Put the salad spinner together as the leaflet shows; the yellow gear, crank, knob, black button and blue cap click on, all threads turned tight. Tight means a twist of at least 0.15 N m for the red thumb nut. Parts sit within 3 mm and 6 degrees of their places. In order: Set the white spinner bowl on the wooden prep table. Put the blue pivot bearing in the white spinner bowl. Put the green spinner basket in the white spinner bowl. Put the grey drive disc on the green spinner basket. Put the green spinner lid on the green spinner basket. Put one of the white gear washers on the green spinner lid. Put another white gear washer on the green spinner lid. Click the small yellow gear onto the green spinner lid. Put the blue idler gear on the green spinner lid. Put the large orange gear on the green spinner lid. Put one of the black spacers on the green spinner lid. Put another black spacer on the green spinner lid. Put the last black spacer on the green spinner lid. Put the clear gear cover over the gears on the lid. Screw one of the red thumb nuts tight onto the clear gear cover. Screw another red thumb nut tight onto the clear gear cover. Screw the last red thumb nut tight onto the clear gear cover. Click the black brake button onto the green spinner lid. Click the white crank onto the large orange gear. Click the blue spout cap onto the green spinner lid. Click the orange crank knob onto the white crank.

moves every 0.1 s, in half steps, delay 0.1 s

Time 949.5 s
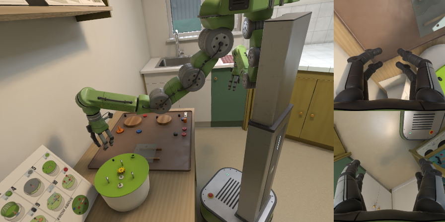C529 R619635572500600500429500430126t518426647i518574647m482574647r482426647e615598500 L408628420500600500580500440032t518524646i518476646m482476647r482524646e483582431

L519484526500494500500
L529488545502488501500r500503500
L539496562500480500500
L549508579500472500500
L555514591500468500500
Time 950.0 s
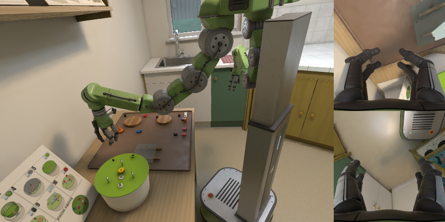C529 R619635572500600500429500430126t518426647i518574647m482574647r482426647e615598500 L413626429500600500585500448041t518528646i518471646m482471647r482528647e487585435

L559522596501466498500
L559524596501466498500
L557528595501464498500
L555532594500466500500
L550534585500468500500
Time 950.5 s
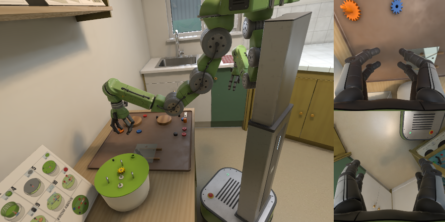C529 R619635572500600500429500430126t518426647i518574647m482574647r482426647e615598500 L427632453499600500597500476041t518528646i518471646m482471647r482528647e499595445

L543532573501474498500
L533530556501482498500
L527528541503490500500
L517522524
L509516511502498501500
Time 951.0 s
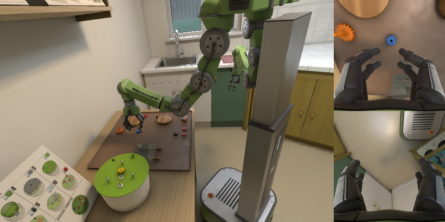C529 R619635572500600500429500430126t518426647i518574647m482574647r482426647e615598500 L437640471500600499600500496041t518528646i518471646m482471647r482528647e507601450

L505508504
L503502500500500500500
hold
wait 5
L501500498
hold
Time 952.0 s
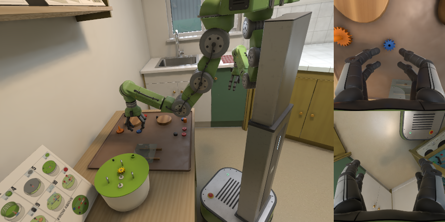C529 R619635572500600500429500430126t518426647i518574647m482574647r482426647e615598500 L438642473500600500600500496041t518528646i518471646m482471647r482528647e508602451

hold
hold
L502506501
L500518503
L502526501
L500528500
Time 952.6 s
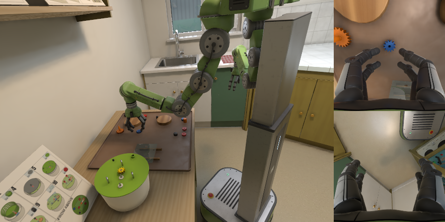C529 R619635572500600500429500430126t518426647i518574647m482574647r482426647e615598500 L437645473500600500600500496041t518528646i518471646m482471647r482528647e508602451

L500522500
L500514500
L503506500
L504502498
hold
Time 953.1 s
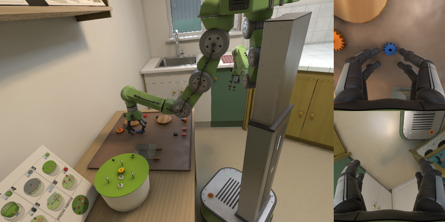C529 R619635572500600500429500430126t518426647i518574647m482574647r482426647e615598500 L437650473500600500600500496041t518528646i518471646m482471647r482528647e509602451

Lt500497500i500502500m500503500r500497500
Lt500495500i500505500m500505500r500495500
Lm500505500r500495500
Lt500495500i500505500m500505500r500495500
Lt500495500i500505500m500505500r500495500
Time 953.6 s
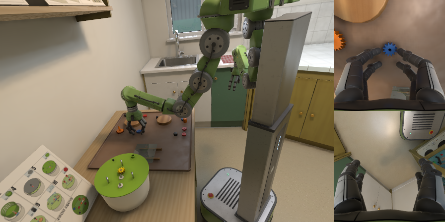C529 R619635572500600500429500430126t518426647i518574647m482574647r482426647e615598500 L437650473500600500600500496033t518524646i518475646m482475647r482524647e509603450

Lt500495500m500505500r500495500
Lt500495500i500504500m500505500r500495500
Lt500495500i500504500m500505500r500495500
Lt500495500i500504500m500505500r500495500
Lt500495500i500504500m500505500r500495500
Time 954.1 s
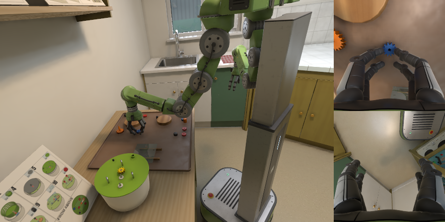C529 R619635572500600500429500430126t518426647i518574647m482574647r482426647e615598500 L437650473500600500600500496019t518516646i518481646m482482647r482517647e509603450

Lt500495500i500499500m500505500r500495500
Lt500500499m500505500r500495500
Lt500501500m500505500r500495500
Lt500502500i500501500m500505500r500495500
Lm500505500r500495500
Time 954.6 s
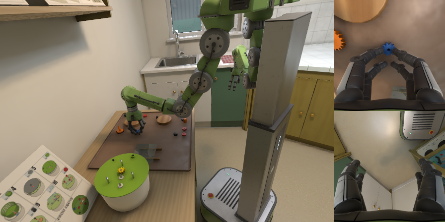C529 R619635572500600500429500430126t518426647i518574647m482574647r482426647e615598500 L437650473500600500600500496017t518514646i518480647m482489647r482510647e509603450

Lt500499500i500501500m500501500r500499500
Lt500495498i500507497m500506497r500495497
Lt500492497i500512496m500511495r500490495
Lt500490496i500515495m500513494r500487494
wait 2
L503488500
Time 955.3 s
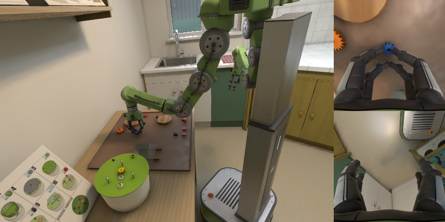C529 R619635572500600500429500430126t518426647i518574647m482574647r482426647e615598500 L437650473500600500600500496017t518513647i518481647m482494646r482506646e509603450

L502474497500502500500
L500460483500510500500
L499454464500520500500
L500450446500536500500
L501450434498552499500
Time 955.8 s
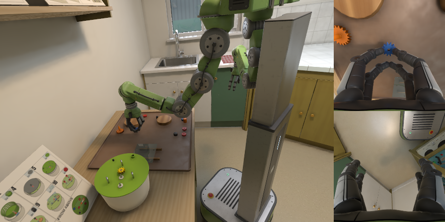C529 R619635572500600500429500430126t518426647i518574647m482574647r482426647e615598500 L437642468499600500599501486017t518513647i518481647m482494646r482505646e509602449

L499450423498562499500
L498452417498566499500
L499454416498568499500
L500454414498568499500
L500456411498568499500
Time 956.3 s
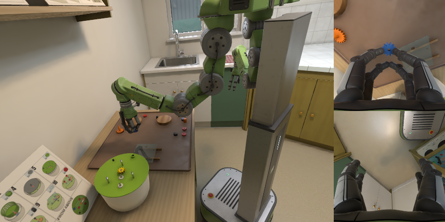C529 R619635572500600500429500430126t518426647i518574647m482574647r482426647e615598500 L437629448500600500576500435017t518513647i518481647m482494646r482505646e508596443

L500458411498568499500
L499460413498568499500
L498462410500568500500
L498464410500568500500
L499464408497568500500
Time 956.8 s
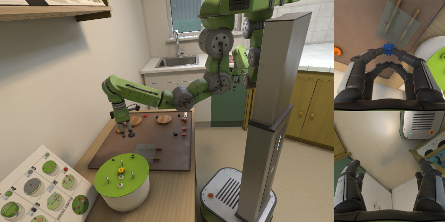C529 R619635572500600500429500430126t518426647i518574647m482574647r482426647e615598500 L436619425500600501526501403016t518513647i518481647m482494646r482506646e508584435

L501466410497568500500
L501468410499568502500
L499470408500568500500
L499472406500568500500
L499476406499568502500
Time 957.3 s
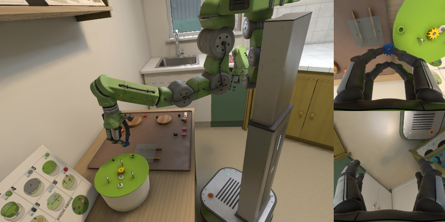C529 R619635572500600500429500430126t518426647i518574647m482574647r482426647e615598500 L436611401500600501465501406016t518513647i518481647m482494646r482505646e505574426

L501482407499566502500
L500488414497560500500
L502496422497550500500
L501510434499530502500
L501520447
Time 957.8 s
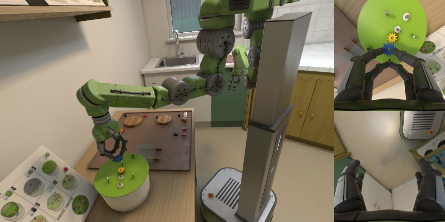C529 R619635572500600500429500430126t518426647i518574647m482574647r482426647e615598500 L436609379500600501423501436016t518513647i518481647m482494646r482505646e501565416

L502522470
L501518488
L501508498
hold
L503498502
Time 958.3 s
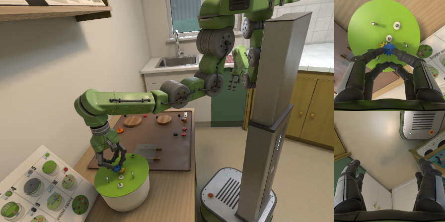C529 R619635572500600500429500430126t518426647i518574647m482574647r482426647e615598500 L435613373500600500422500437016t518513647i518481647m482494646r482506646e500567412

hold
hold
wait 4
L503498500
L505498496
L507500493
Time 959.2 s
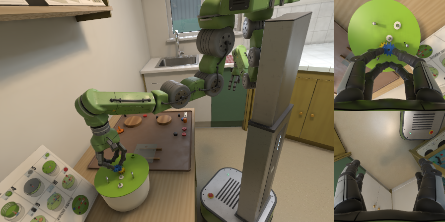C529 R619635572500600500429500430126t518426647i518574647m482574647r482426647e615598500 L435613373500600500422500437016t518513647i518481647m482494646r482505646e500567412

L509500491
L510498490
L511498491
L510500493
L507500493498498499500
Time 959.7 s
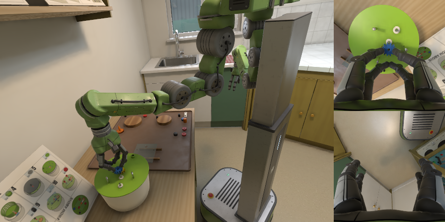C529 R619635572500600500429500430126t518426647i518574647m482574647r482426647e615598500 L437613371500600500422500437016t518513647i518481647m482494646r482505646e501567411

L507500493
L506500495
hold
L503502500
L504506501
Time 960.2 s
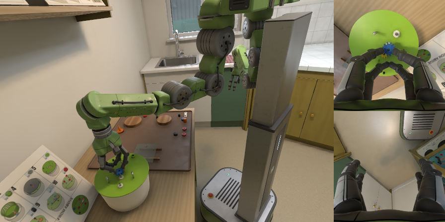C529 R619635572500600500429500430126t518426647i518574647m482574647r482426647e615598500 L438614369500600500423500436016t518513647i518481647m482494646r482505646e501567410

L504508501
L503508500
L502508501
L502508501
L503504500
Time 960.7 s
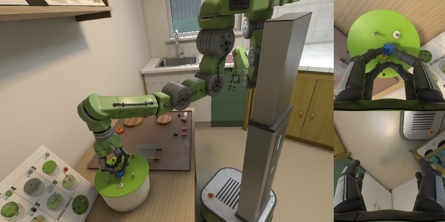C529 R619635572500600500429500430126t518426647i518574647m482574647r482426647e615598500 L438616369500600500423500436016t518513647i518481647m482494646r482505646e501569411

L502498497
L504496495
L504498495
hold
hold
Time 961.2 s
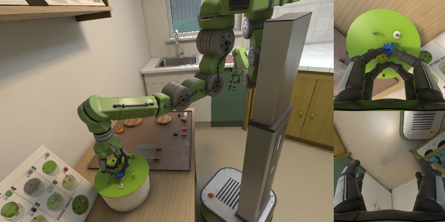C529 R619635572500600500429500430126t518426647i518574647m482574647r482426647e615598500 L438617368500600500423500436016t518513647i518481647m482494646r482505646e501569410

L503500500
L502504501
L503506502
L503506502
L503504500
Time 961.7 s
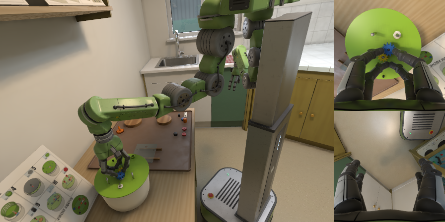C529 R619635572500600500429500430126t518426647i518574647m482574647r482426647e615598500 L438618368500600500423500436016t518513646i518481647m482494646r482505646e501569410

hold
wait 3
Lt500492497i500514495m500509496r500491496
Lt500499498i500507497m500499498r500501498
Lt500506500i500500499m500487500r500513500
Lt500509500i500497500m500484501r500516501
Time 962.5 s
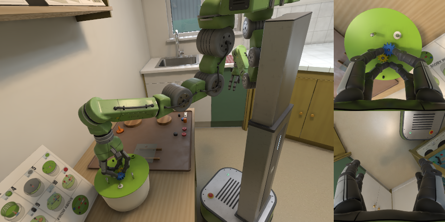C529 R619635572500600500429500430126t518426647i518574647m482574647r482426647e615598500 L438619368500600500423500436017t518514646i518481647m482493645r482507645e501570410

Lt500509501i500495500r500514502
Lt500504500i500496500
Lt500501500i500498500
hold
L503490502
L503478502
